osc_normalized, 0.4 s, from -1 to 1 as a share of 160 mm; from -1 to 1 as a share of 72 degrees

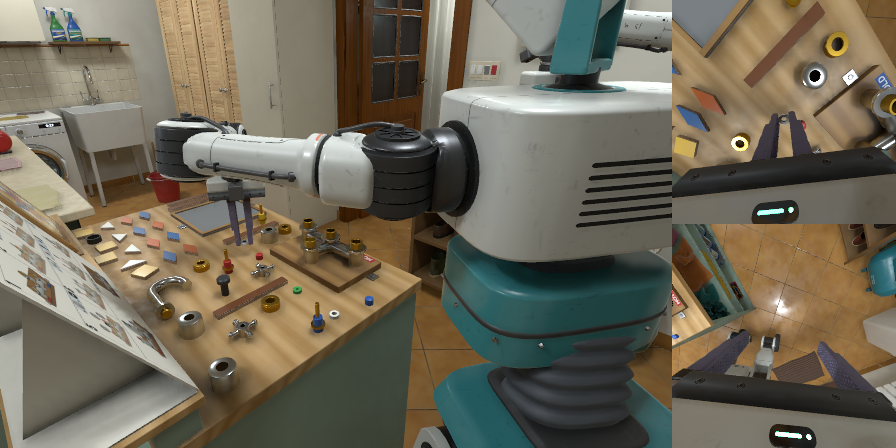R 384 -216 260, 0 0 -100, 0 -100 0, 128. L 515 468 44, 2 0 -100, -1 -100 0, 19. Base. Camera -369 389 481, 89 -16 -42, -18 -98 -2

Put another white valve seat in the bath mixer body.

[0.000, 0.000, 0.000, 0.000, 0.000, 0.000, -1.00, 0.031, -0.523, 0.221, 0.005, -0.041, 0.077, 0.83, 0.000, 0.000, 0.000]
